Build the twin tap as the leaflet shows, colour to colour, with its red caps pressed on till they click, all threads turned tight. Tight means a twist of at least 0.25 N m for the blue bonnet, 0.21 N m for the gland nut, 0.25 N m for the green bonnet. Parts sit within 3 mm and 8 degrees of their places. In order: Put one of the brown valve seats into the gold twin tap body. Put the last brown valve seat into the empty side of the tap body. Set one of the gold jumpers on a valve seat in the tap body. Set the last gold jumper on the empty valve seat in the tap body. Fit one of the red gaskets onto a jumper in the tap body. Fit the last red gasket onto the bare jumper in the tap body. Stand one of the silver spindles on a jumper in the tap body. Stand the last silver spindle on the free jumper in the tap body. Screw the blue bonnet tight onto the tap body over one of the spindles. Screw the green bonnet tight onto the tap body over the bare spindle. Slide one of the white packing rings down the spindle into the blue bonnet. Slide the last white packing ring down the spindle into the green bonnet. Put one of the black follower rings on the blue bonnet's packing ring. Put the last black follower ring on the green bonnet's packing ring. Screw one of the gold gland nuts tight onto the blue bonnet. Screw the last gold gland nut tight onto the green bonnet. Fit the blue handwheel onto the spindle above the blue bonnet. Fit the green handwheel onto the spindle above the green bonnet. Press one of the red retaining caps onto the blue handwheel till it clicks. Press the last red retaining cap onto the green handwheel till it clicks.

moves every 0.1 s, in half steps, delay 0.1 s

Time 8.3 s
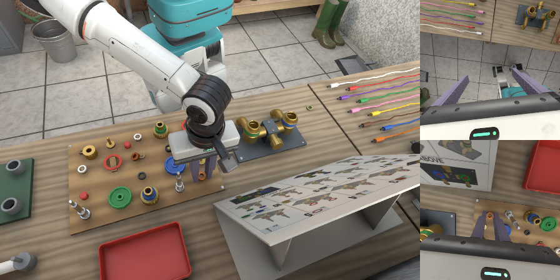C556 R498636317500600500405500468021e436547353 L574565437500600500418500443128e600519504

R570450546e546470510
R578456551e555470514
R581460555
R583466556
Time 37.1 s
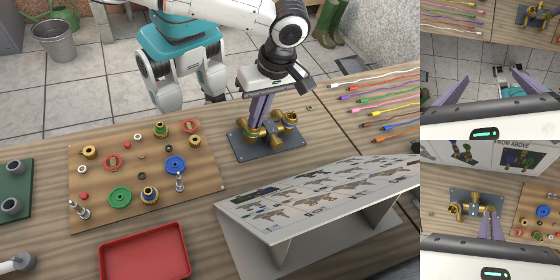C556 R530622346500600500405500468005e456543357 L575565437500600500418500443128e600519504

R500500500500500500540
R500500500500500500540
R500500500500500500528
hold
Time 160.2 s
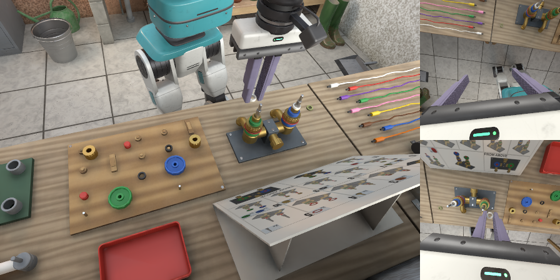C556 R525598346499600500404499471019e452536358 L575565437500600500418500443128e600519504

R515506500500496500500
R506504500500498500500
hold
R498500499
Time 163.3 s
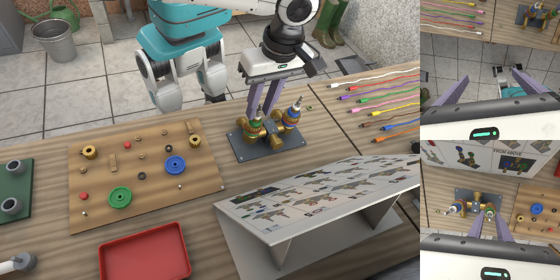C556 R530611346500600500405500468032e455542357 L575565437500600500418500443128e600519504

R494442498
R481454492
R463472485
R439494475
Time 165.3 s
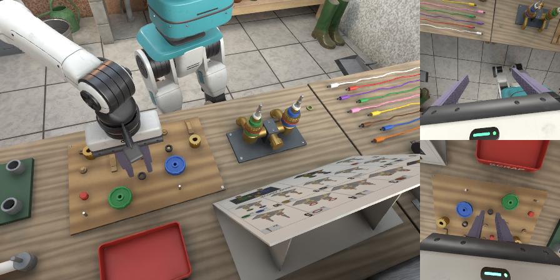C556 R461635317500600500405500468032e401555361 L574565437500600500418500443128e600519504

hold
hold
R500512500
R502526501
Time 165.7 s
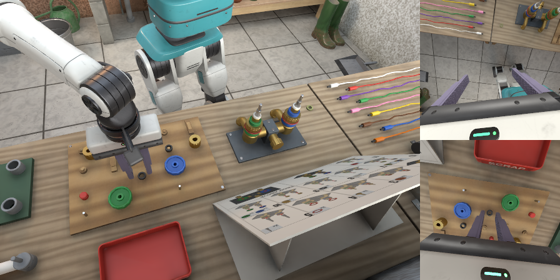C556 R460636317500600500405500468032e401556361 L575565437500600500418500443128e600519504

R502528501
R500518500
R500510500
hold
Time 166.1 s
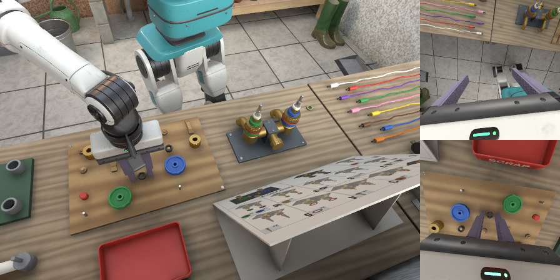C556 R460641317500600500405500468032e401557361 L575565437500600500418500443128e600519504

R500500500
hold
R500498500500500500468
hold
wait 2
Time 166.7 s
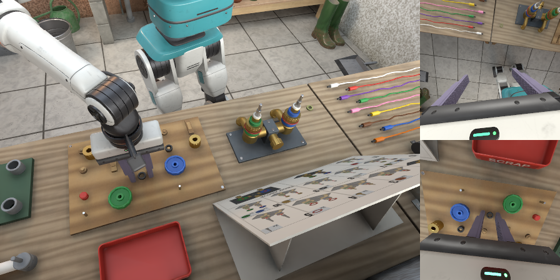C556 R460642317500600500405500468028e401557361 L575565437500600500418500443128e600519504

hold
hold
R500498500
R502482501
R506460502
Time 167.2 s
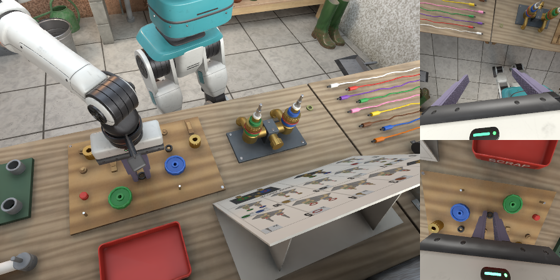C556 R460641317500600500405500468018e401557361 L575565437500600500418500443128e600519504

R520438508
R539426516e520472493
R559426524e535464488
R572432529
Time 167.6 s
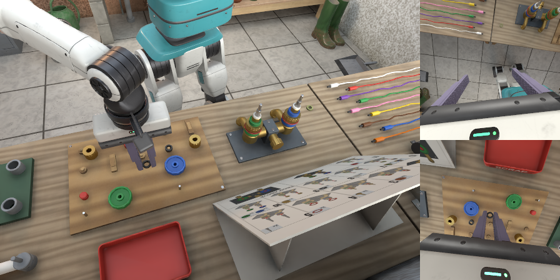C556 R467627320500600500405500468018e402553360 L574565437500600500418500443128e600519504

R581438533
R587444535
R592452535
R595456537
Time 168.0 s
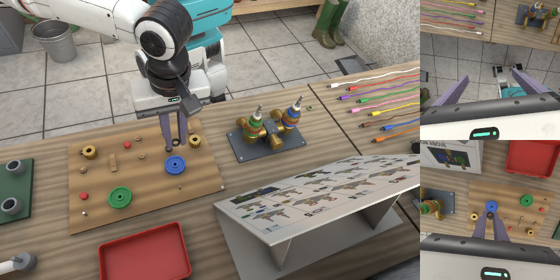C556 R485614327500600500405500468018e414547357 L574565437500600500418500443128e600519504

R596458539e578470493
R596462539e581468498
R597464537
R597466537
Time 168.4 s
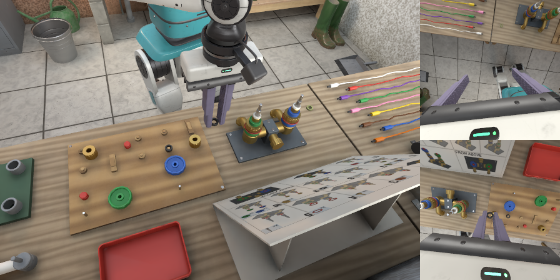C556 R506605335499600500405499468018e431540355 L574565437500600500418500443128e600519504

R597468537
R598470540
R600472541
R601474539
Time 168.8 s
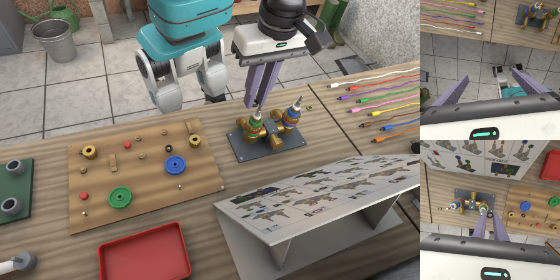C556 R527598344499600500405499468018e451537358 L574565437500600500418500443128e600519504

R599478538
R597486537
R583500534
R565512526
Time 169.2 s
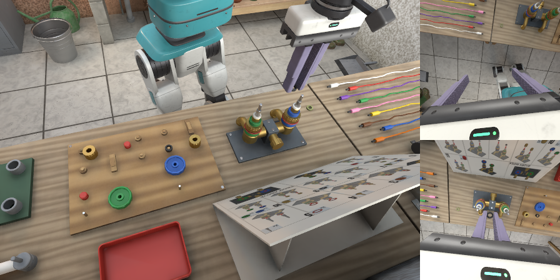C556 R548594352499600500405499468018e473536366 L575565437500600500418500443128e600519504

R540522514
R520524504
R506516500
R502506501
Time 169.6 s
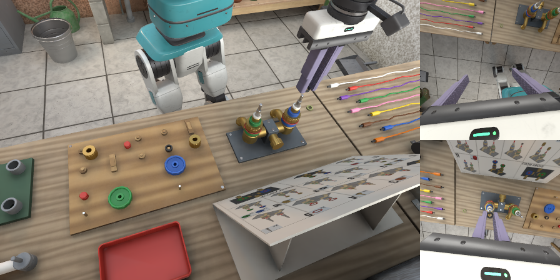C556 R556599355500600500405500468018e483539372 L575565437500600500418500443128e600519504

R500500500
hold
R500500500
R500510500
R500522500e497502497
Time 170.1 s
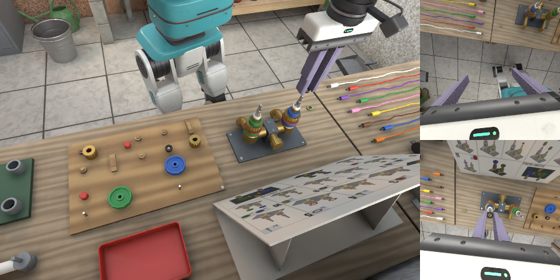C556 R556599355500600500405500468018e483540372 L575565437500600500418500443128e600519504

R498526499
R498524499
R500526500
R500526500
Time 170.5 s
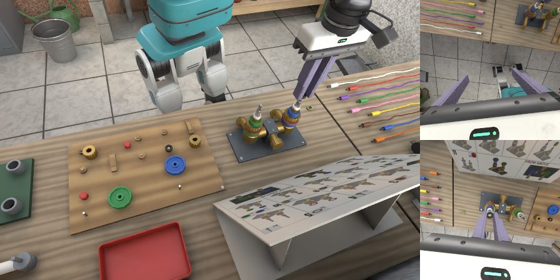C556 R556605355500600500405500468018e482541370 L574565437500600500418500443128e600519504

R500522500
R500518500
R500516500
R500518500
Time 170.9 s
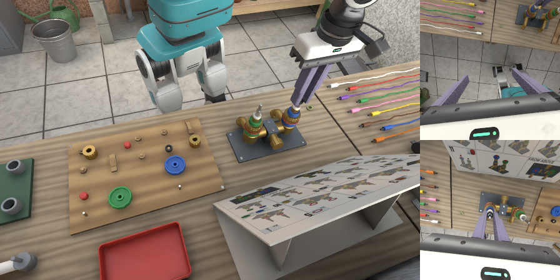C556 R556609355500600500405500468018e482543370 L575565437500600500418500443128e600519504

R500516500
R500512500
R500506500
hold
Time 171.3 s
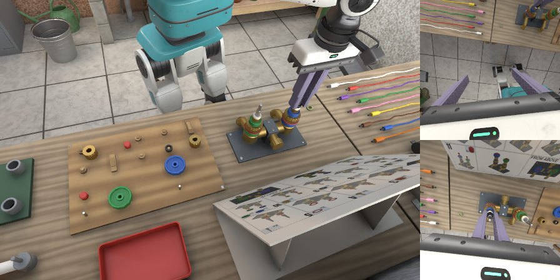C556 R556612355500600500405500468019e482544369 L575565437500600500418500443128e600519504

hold
R500502500500500500514
hold
hold
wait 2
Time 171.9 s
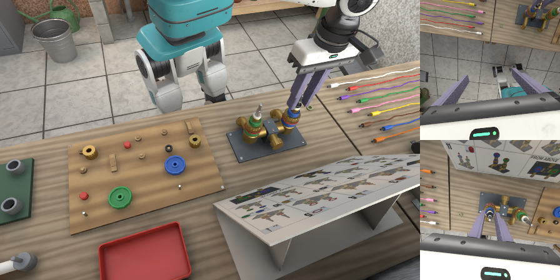C556 R556612355500600500405500468033e482544369 L574565437500600500418500443128e600519504

hold
R500490500
R498472499
R494452498
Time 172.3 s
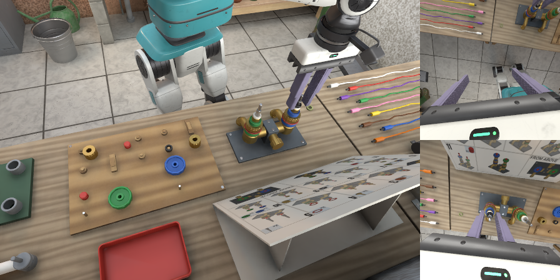C556 R556611355500600500405500468032e482544369 L575565437500600500418500443128e600519504

R488438497
R476436495
R460444492
R447458487
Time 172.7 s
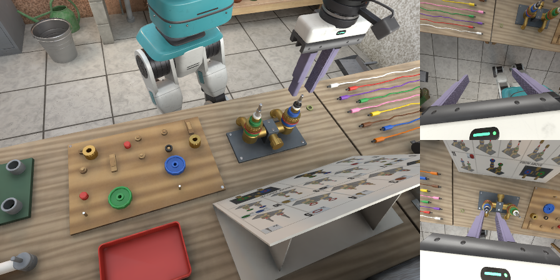C556 R552598354500600500405500468032e479538369 L575565437500600500418500443128e600519504

R435476484
R425494482
R419508482e418492469
R415522481
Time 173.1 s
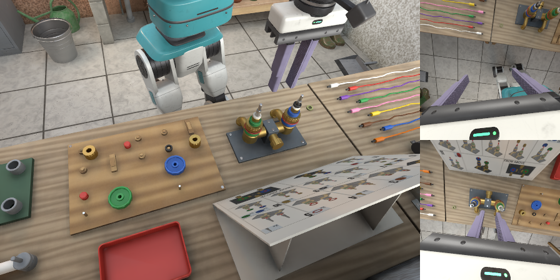C556 R537594351500600499405500468032e465534363 L575565437500600500418500443128e600519504

R409532480
R405542479
R407548479
R409550480
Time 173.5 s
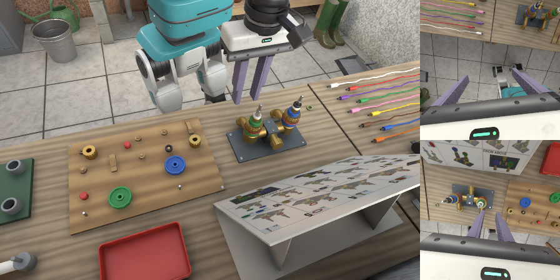C556 R517602346501600499405500468032e445536357 L574565437500600500418500443128e600519504

R411552481
R411556479e418524501
R411558479
R413558480
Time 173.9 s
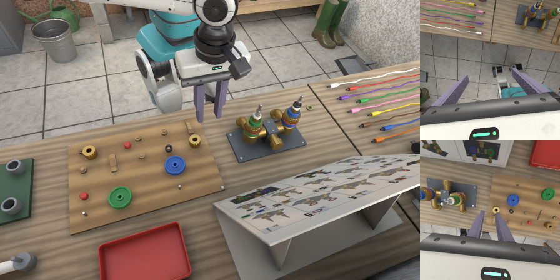C556 R498614342500600500405500468032e426542355 L575565437500600500418500443128e600519504

R415560481
R425562482
R437560485
R454552490
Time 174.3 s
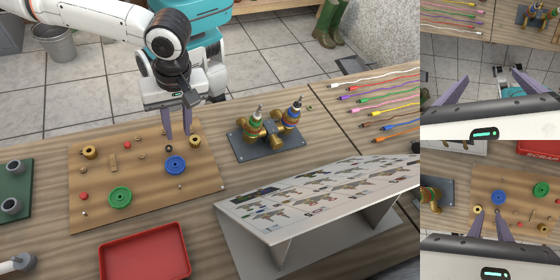C556 R481627338500600500405500468032e410550358 L574565437500600500418500443128e600519504

R474540496
R490526498
hold
hold
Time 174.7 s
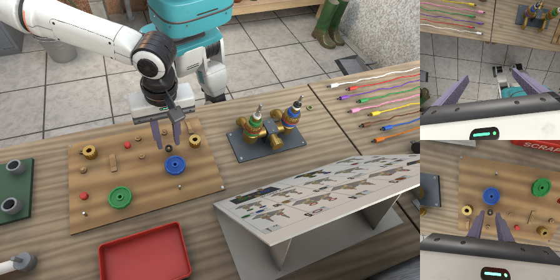C556 R475634337500600500405500468032e405554359 L575565437500600500418500443128e600519504

hold
R500514500
R501526498
R498528499e505500498
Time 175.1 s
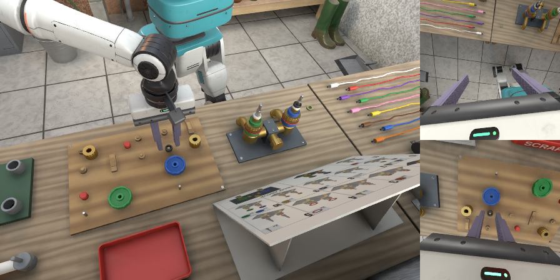C556 R475636337500600500405500468032e405554359 L575565437500600500418500443128e600519504

R500520500
hold
R500502500
hold
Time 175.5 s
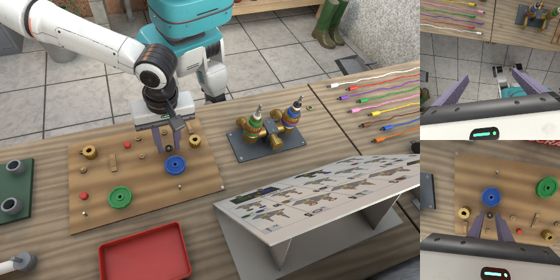C556 R475640337500600500405500468032e406554359 L575565437500600500418500443128e600519504

hold
R500500500500500500468
hold
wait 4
R502496501
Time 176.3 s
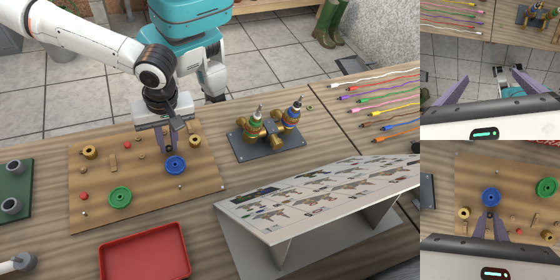C556 R475640337500600500405500468019e406554359 L575565437500600500418500443128e600519504

R504480500
R510462502
R528444505
R548432509
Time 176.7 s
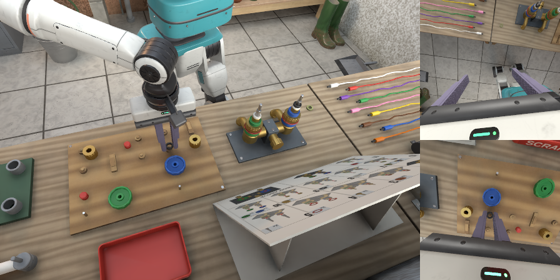C556 R476636337500600500405500468019e406553359 L574565437500600500418500443128e600519504

R566426512
R578430515
R585434515
R589438515e583462493
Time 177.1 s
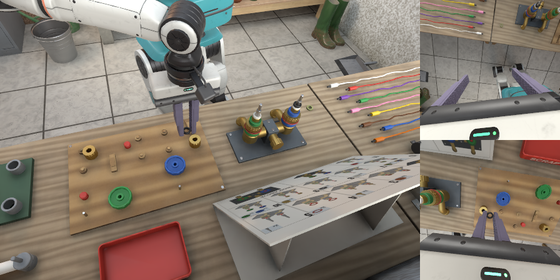C556 R490621339500600500405500468019e417547356 L574565437500600500418500443128e600519504

R591440515e585462498
R591444515e587468503
R591446515
R591450515
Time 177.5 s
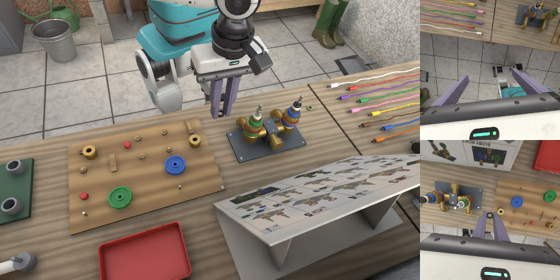C556 R509607343499600500405499468019e436539355 L575565437500600500418500443128e600519504

R578460515
R565472511
R543488507
R524502503
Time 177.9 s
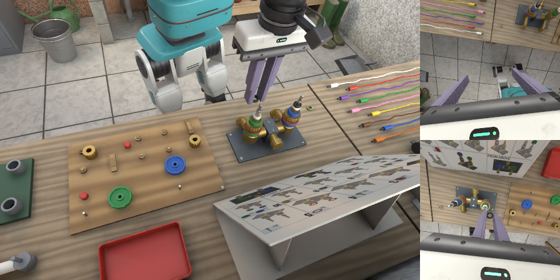C556 R526598346499600500405499468019e453536358 L575565437500600500418500443128e600519504

R511506500
hold
R500500500
hold
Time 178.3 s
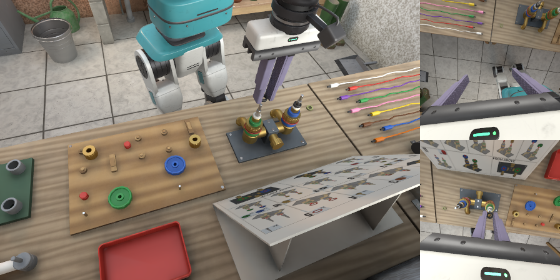C556 R530599346500600500405500468019e456536359 L575565437500600500418500443128e600519504

R500502500
R500512500
R500522500
R500526500
R500526500
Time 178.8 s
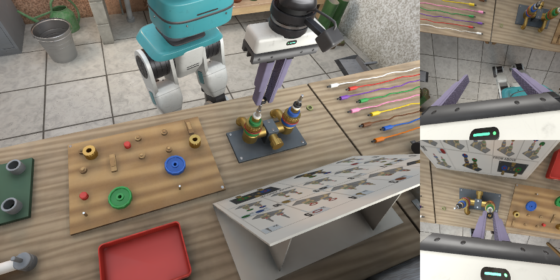C556 R530601346500600500405500468019e456537359 L575565437500600500418500443128e600519504

R498526499
R498524499
R500520500
R500518500
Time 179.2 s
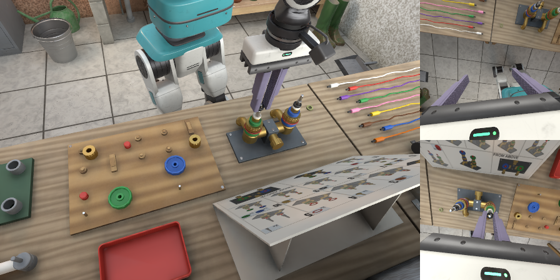C556 R530607346500600500405500468019e455540358 L575565437500600500418500443128e600519504

R500518500
R500518500
R500516500
R500512500
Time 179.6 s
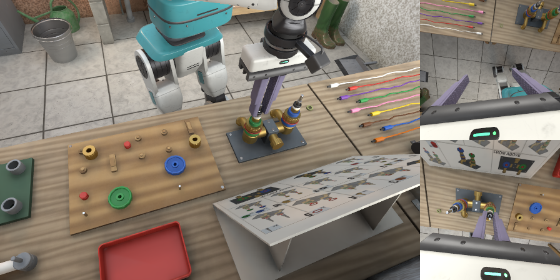C556 R530611346500600500405500468019e455542357 L575565437500600500418500443128e600519504

R500506500
hold
hold
R500500500500500500525
hold
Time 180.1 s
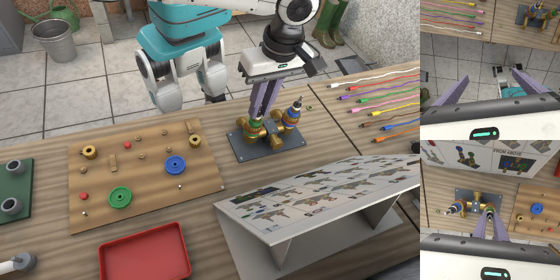C556 R530612346500600500405500468019e455542357 L575565437500600500418500443128e600519504

hold
hold
hold
hold
R500490500500498500500
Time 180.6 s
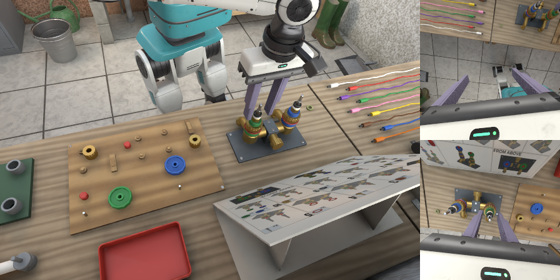C556 R530612346500600500405500468044e455542357 L575565437500600500418500443128e600519504

R500470500500492500500e498480506
R496450500500486500500
R487436501500480500500
R475444498500480500500
